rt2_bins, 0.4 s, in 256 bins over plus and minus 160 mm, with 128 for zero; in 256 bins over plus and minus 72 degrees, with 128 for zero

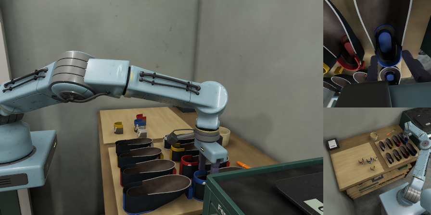R 637 -333 87, -2 -1 -100, 0 -100 1, 52. Camera 357 -820 416, 29 92 -28, 96 -29 3

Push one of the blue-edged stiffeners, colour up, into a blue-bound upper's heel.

0 128 129 129 128 128 128 29
